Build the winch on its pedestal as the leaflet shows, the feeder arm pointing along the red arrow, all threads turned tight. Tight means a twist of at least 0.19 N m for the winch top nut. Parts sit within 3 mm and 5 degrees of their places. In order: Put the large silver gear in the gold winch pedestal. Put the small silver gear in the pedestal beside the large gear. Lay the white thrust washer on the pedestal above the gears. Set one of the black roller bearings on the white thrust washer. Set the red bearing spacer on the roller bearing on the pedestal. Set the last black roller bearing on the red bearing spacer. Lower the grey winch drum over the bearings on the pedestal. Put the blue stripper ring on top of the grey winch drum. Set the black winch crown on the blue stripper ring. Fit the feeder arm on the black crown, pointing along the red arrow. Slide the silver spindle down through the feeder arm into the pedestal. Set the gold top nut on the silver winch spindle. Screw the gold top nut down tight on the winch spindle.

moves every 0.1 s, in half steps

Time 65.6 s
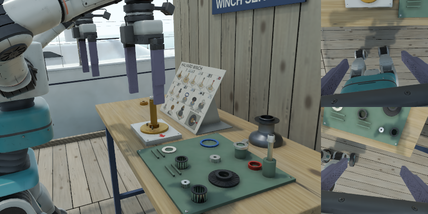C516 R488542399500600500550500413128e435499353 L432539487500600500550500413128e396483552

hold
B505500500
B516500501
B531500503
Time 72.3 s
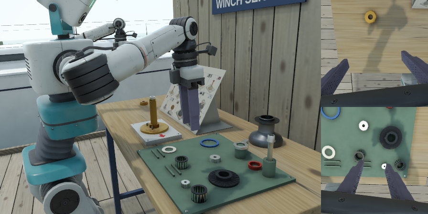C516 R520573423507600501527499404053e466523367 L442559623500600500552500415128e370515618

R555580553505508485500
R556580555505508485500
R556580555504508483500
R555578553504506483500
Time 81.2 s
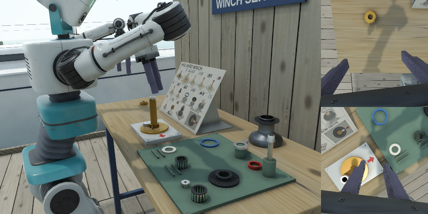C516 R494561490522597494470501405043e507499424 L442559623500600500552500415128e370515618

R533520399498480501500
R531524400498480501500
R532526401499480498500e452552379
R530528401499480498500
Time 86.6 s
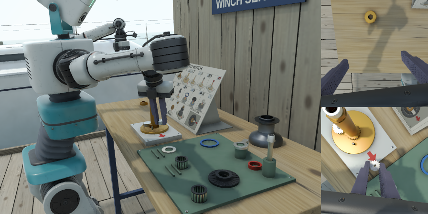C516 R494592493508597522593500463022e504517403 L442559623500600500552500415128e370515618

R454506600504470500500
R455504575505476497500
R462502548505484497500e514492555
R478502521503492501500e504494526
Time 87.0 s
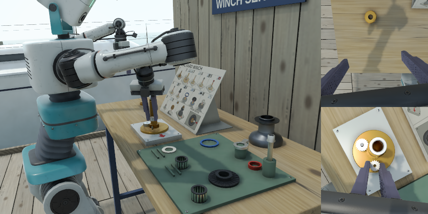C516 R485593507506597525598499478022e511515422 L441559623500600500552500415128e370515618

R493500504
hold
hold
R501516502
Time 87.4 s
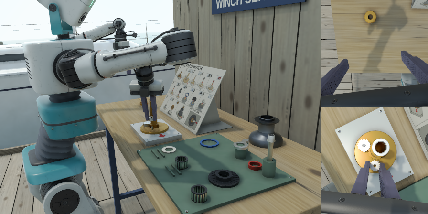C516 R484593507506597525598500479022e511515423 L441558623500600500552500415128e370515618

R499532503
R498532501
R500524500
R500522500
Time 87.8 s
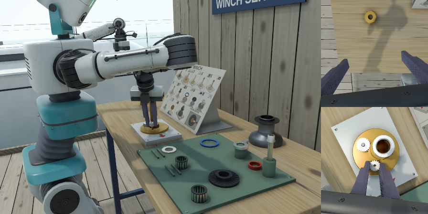C516 R484600507505597525598500479022e512518424 L441558623500600500552500415128e370515618

R500520500
R500520500
R500520500
R500512500
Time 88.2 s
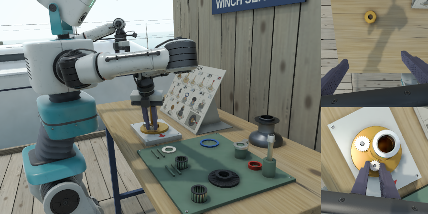C516 R484604507506597525598500479022e512520425 L441558623500600500552500415128e370515618

hold
hold
R500502500500500500511
hold
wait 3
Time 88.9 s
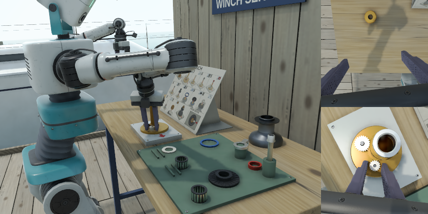C516 R484604507506597525598500479033e512521425 L441559623500600500552500415128e370515618

hold
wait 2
R502480496498504501540
R504464488497508502500
R514468465494518506500
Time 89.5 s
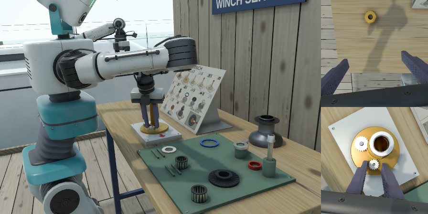C516 R485600506506597524597500476033e512519423 L442559623500600500552500415128e370515618

R525480442491528508500
R534494422488534510500e480494430
R538508410485538510500e475500423
R540516406485540510500e470508427
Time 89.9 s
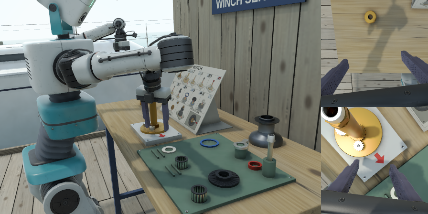C516 R491599490503599515588504453073e507518409 L442559623500600500552500415128e370515618

R538520407484540508500
R537520413484540505500
R534520419484536505500
R525516439488526503500
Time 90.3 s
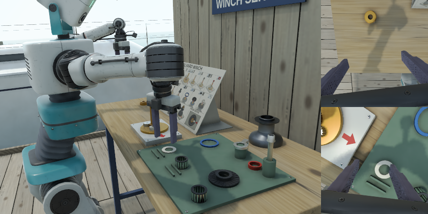C516 R499603471501600504570502429073e501521395 L441559623500600500552500415128e370515618

R517512459491516501500
R509506480496508500500
hold
hold
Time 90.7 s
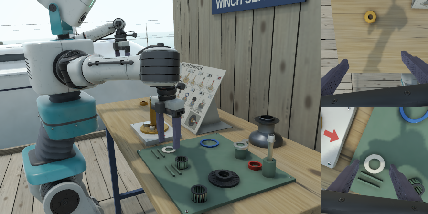C516 R502604466500600500564500424073e499523392 L441559623500600500552500415128e370515618

hold
R500514500
R499526498
R499526498
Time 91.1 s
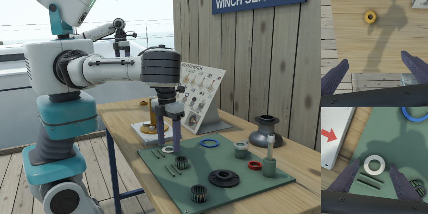C516 R501608466500600500565500424073e499524392 L442559623500600500552500415128e370515618

R500518500
hold
R500502500
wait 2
R500500500500500500471
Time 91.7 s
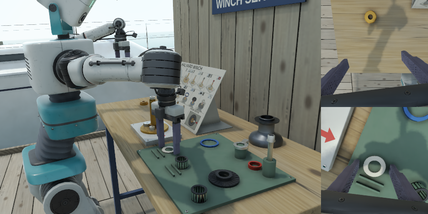C516 R501610466500600500565500424073e499524393 L442559623500600500552500415128e370515618

hold
hold
hold
hold
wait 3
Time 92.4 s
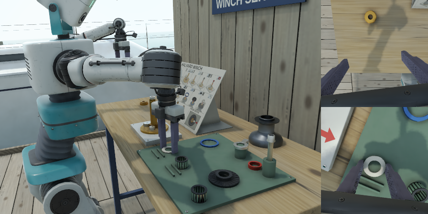C516 R501610466500600500565500424053e499524393 L441559623500600500552500415128e370515618

R498472508
R496440517
R490418532e513466525
R484412550e523454544
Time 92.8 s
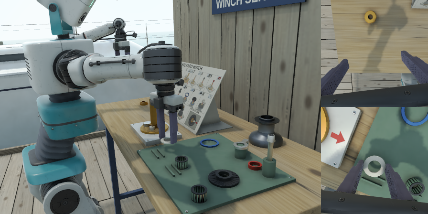C516 R500599469500600500565500424053e500520395 L442558623500600500552500415128e370515618

R480410562e527446561
R479414568
R478418573
R477422576
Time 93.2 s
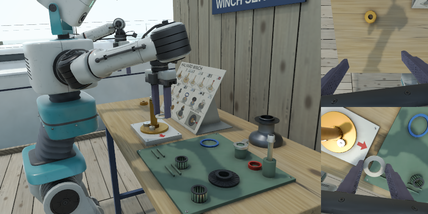C516 R496580484500600500565500424053e506509410 L441559623500600500552500415128e370515618

R476426579
R474430583
R473440588e498452591
R473452588
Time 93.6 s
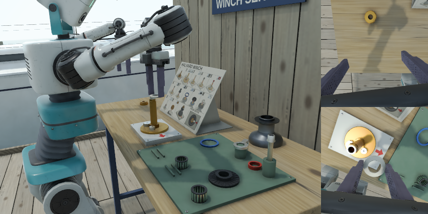C516 R490564502500600499565499424053e508498429 L442558623500600500552500415128e370515618

R476480579
R481510564
R490528540
R495532515
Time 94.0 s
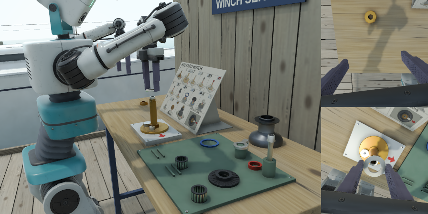C516 R486564516500600499565499424053e507496444 L442559623500600500552500415128e370515618

R499522503
hold
hold
hold
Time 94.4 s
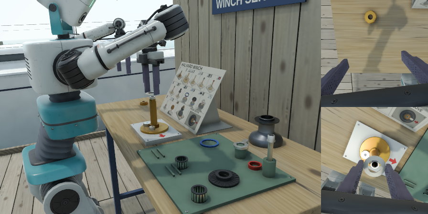C516 R486567516500600500565500424053e508498444 L441559623500600500552500415128e370515618

R500514500
R502528499
R502532499e503506501
R500530500
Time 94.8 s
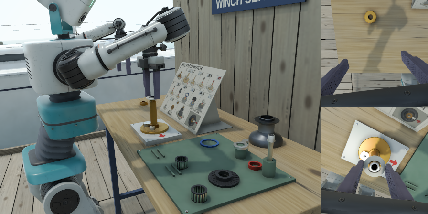C516 R487573516500600500565500424053e508499444 L442558623500600500552500415128e370515618

R498536501
R500548500
R500568500
R500584500
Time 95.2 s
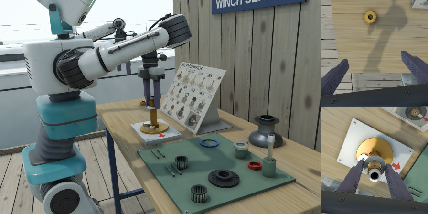C516 R486585516500600500565500424053e510504446 L441559623500600500552500415128e370515618

R500586500
R500578500e506532513
R500556500
R500532500
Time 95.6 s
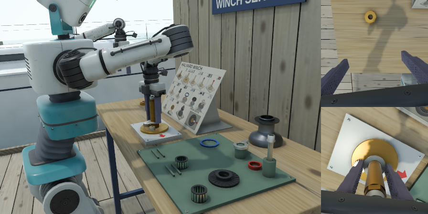C516 R486600516500600500565500424053e511511448 L441559623500600500552500415128e370515618

R500514500
hold
hold
R500502500500500500512
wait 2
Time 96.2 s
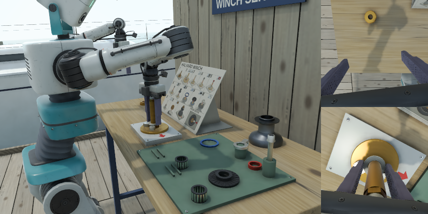C516 R486601516500600500565500424056e512512449 L441558623500600500552500415128e370515618

hold
hold
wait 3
R491484494
R479468485
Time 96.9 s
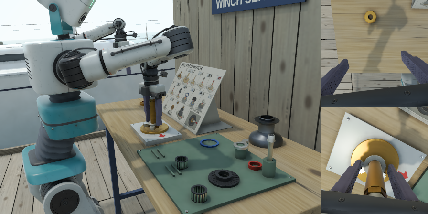C516 R486600516500600500565500424065e512512448 L442559623500600500552500415128e370515618

R468454464500502500500
R465444441500504500500
R472442423500504500500
R485444413498504501500
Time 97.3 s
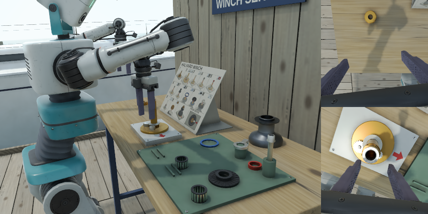C516 R479588504501600501563500422065e511506437 L441559623500600500552500415128e370515618

R498448407498504501500e484478399
R506452404
R512458400498504501500
R520464400
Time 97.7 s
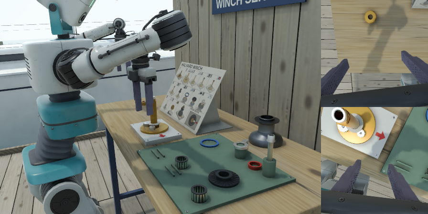C516 R480578484500600501561501421065e506504413 L441559623500600500552500415128e370515618

R526470399497504499500
R530476398
R536484399498504501500
R543492400
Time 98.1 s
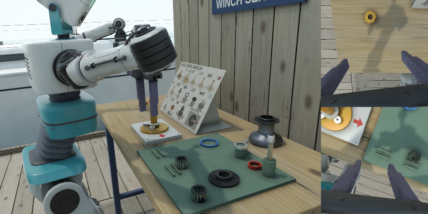C516 R486572462500600501559501419065e493515387 L441559623500600500552500415128e370515618

R551506404497504499500
R554520409
R557540419496504500500
R561556431
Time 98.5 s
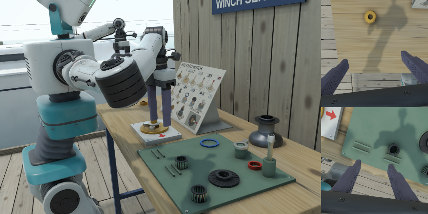C516 R497577443500600501557501418065e478528372 L441558623500600500552500415128e370515618

R561572450497504499500e461532480
R555582468499504498500
R544574484
R532560494499502498500
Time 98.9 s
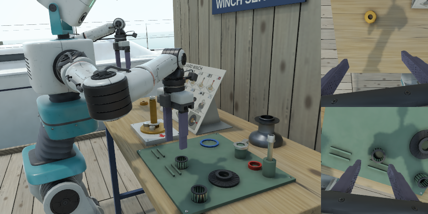C516 R508592435500600500555501416065e472532370 L442558623500600500552500415128e370515618

R522542501
R513528501
hold
R502504499
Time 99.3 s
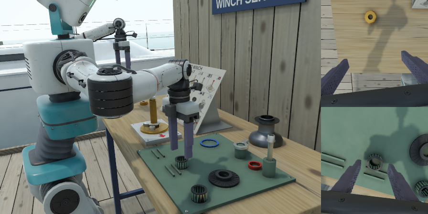C516 R511599436500600500554500416065e474532370 L442559623500600500552500415128e370515618

R502500499
hold
R500504500
R500524500
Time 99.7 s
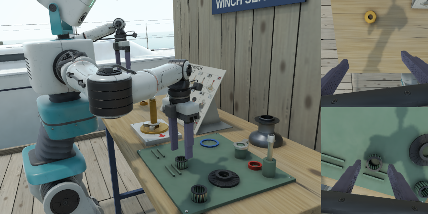C516 R511599436500600500554500416065e474532370 L442559623500600500552500415128e370515618

R499544498
R499542498
R500530500
R500514500
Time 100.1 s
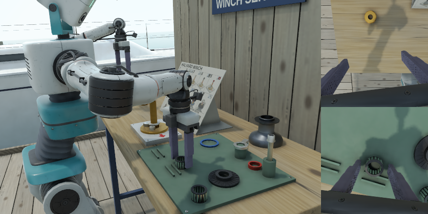C516 R511607435500600500554500416065e474531370 L442559623500600500552500415128e370515618

R500504500
hold
hold
R500500500500500500468
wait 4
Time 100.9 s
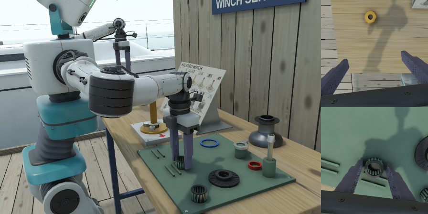C516 R511608435500600500554500416046e474531370 L441559623500600500552500415128e370515618

hold
hold
hold
R499472506
R495442515
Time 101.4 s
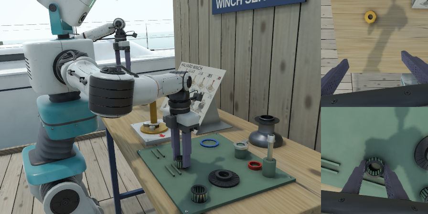C516 R511606436501600500554500416042e474531370 L442559623500600500552500415128e370515618

R488424534
R484420553
R480424569
R477432576
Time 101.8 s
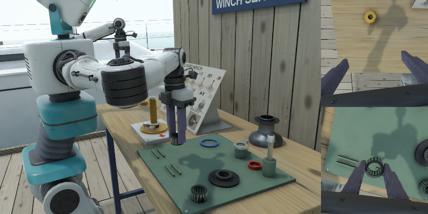C516 R508589446501600500554500416042e482527376 L441559623500600500552500415128e370515618

R474438583e563446559
R472444586e560436569
R473448588e554436575
R472452591e549440581
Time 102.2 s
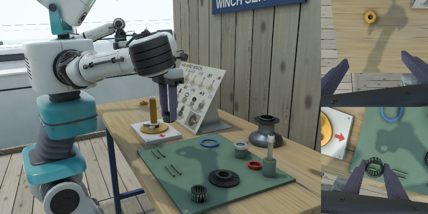C516 R502576465501600499554499416042e496514390 L441559623500600500552500415128e370515618

R472456591e541442588
R472458594
R470462595
R471466596
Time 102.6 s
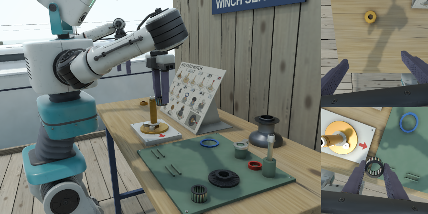C516 R496567485501600499554499416042e504502411 L441559623500600500552500415128e370515618

R469470597e511456600
R469476597e503460602
R471486596e499472600
R472498591e498484594
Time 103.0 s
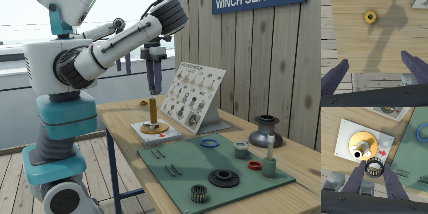C516 R490562507501600499554499416042e506493434 L441559623500600500552500415128e370515618

R480512565
R489522538
R497518514
hold
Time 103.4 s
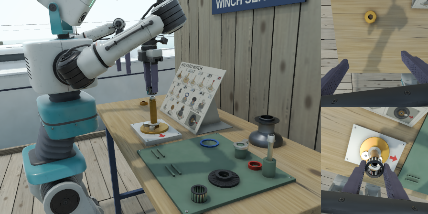C516 R486565516500600500554500416042e506493444 L442559623500600500552500415128e370515618

hold
R500500500
R500502500
R500514500
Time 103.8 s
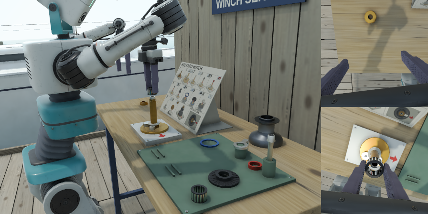C516 R487566516501600500554500416042e506494444 L441559623500600500552500415128e370515618

R499526498
R499530498
R502530499
R500536500
